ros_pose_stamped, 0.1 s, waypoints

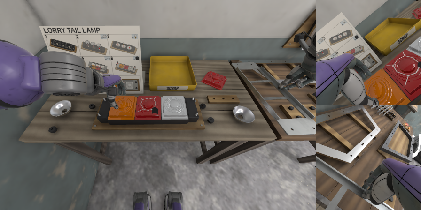R 522 -569 69, -6 28 -96, 6 -96 -28, 0, tips 15 39 124, 24 52 125, 6 52 125, -10 43 56. L 428 149 98, 0 0 -100, -99 11 0, 55, tips 15 -12 124, 24 -82 125, 7 -82 125, -10 -40 66. Base. Head 0 54. Camera 155 0 435, 58 0 -81, 0 -100 0
right_pose: {position: {x: 0.5217, y: -0.5691, z: 0.0687}, orientation: {x: -0.989, y: -0.033, z: 0.025, w: 0.142}}
right_gripper: {position: 0.0000}
right_thumb: {thumb_x: 0.0149, thumb_y: 0.0387, thumb_z: 0.1236}
right_index: {index_x: 0.0236, index_y: 0.0518, index_z: 0.1246}
right_middle: {middle_x: 0.0059, middle_y: 0.0523, middle_z: 0.1249}
right_ring: {ring_x: -0.0099, ring_y: 0.0432, ring_z: 0.0559}
left_pose: {position: {x: 0.4275, y: 0.1487, z: 0.0975}, orientation: {x: 0.667, y: -0.745, z: -0.001, w: 0.002}}
left_gripper: {position: 0.0554}
left_thumb: {thumb_x: 0.0145, thumb_y: -0.0116, thumb_z: 0.1243}
left_index: {index_x: 0.0240, index_y: -0.0821, index_z: 0.1252}
left_middle: {middle_x: 0.0065, middle_y: -0.0820, middle_z: 0.1255}
left_ring: {ring_x: -0.0099, ring_y: -0.0404, ring_z: 0.0660}
base: {forward: 0.0000, left: 0.0000, turn_left: 0.000}
head: {pan: -0.001, tilt: 0.948}

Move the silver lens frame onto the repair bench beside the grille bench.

right_pose: {position: {x: 0.5219, y: -0.5688, z: 0.0208}, orientation: {x: -0.989, y: -0.034, z: 0.024, w: 0.143}}
right_gripper: {position: 0.0003}
right_thumb: {thumb_x: 0.0223, thumb_y: 0.0834, thumb_z: 0.0947}
right_index: {index_x: 0.0180, index_y: 0.0312, index_z: 0.1134}
right_middle: {middle_x: 0.0043, middle_y: 0.0298, middle_z: 0.1101}
right_ring: {ring_x: -0.0099, ring_y: 0.0433, ring_z: 0.0559}
left_pose: {position: {x: 0.4272, y: 0.1490, z: 0.0978}, orientation: {x: 0.668, y: -0.744, z: -0.001, w: 0.001}}
left_gripper: {position: 0.0556}
left_thumb: {thumb_x: 0.0146, thumb_y: -0.0117, thumb_z: 0.1243}
left_index: {index_x: 0.0240, index_y: -0.0823, index_z: 0.1252}
left_ring: {ring_x: -0.0099, ring_y: -0.0405, ring_z: 0.0653}
base: {forward: -0.0003, left: -0.0006, turn_left: 0.000}
head: {pan: -0.001, tilt: 0.946}
